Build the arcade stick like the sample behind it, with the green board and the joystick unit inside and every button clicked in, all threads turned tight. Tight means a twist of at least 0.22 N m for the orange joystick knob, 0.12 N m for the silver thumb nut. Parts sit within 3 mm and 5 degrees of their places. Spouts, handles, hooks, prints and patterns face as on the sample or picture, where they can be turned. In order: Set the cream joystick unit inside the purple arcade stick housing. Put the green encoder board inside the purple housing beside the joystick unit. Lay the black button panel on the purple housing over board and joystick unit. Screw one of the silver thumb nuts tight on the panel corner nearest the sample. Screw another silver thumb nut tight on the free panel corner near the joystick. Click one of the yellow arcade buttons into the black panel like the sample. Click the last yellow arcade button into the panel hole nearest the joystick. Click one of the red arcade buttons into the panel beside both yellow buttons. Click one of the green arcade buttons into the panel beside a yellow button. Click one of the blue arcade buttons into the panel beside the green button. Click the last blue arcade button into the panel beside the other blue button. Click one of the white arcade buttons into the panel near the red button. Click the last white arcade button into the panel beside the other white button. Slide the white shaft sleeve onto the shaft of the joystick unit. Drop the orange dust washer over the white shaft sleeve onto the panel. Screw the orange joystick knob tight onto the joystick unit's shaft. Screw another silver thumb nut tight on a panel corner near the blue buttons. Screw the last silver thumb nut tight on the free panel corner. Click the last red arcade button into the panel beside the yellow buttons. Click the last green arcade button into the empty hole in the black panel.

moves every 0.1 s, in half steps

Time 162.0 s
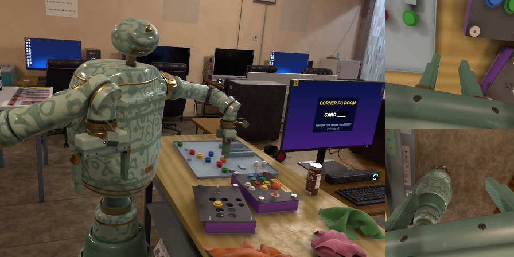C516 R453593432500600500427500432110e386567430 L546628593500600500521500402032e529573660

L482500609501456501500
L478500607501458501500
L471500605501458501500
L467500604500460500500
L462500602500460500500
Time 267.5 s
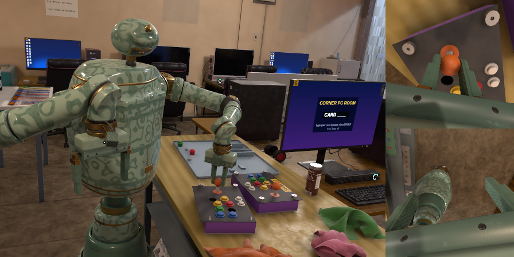C516 R453593432500600500427500432110e386567430 L536638540500600500584500446029e549576610

L500502503500610500500e493526504
L500502503501608499500
L500502503501608499500
L500502503501608499500
L500502503501608499500
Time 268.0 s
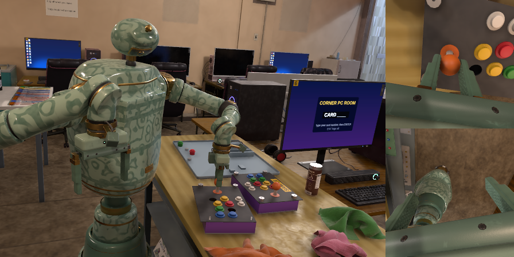C516 R453593432500600500427500432110e386567430 L536638540500600499497499400029e547581611

L500502503501610499500
L501502501501608499500e492524500
L501502501501608499500
L501502501501608499500
L501502501500608500500
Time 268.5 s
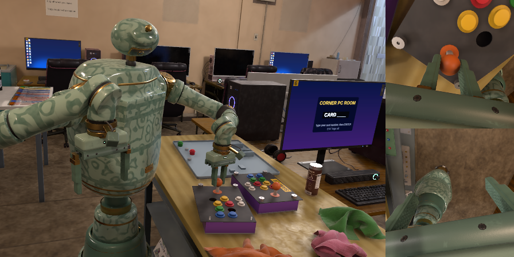C516 R453593432500600500427500432110e386567430 L536638540499600500412500452029e546586611

L501502501499608499500
L501502501499608499500e489526500
L501502501500608497500
L501502501500608497500
L501502501499600499500
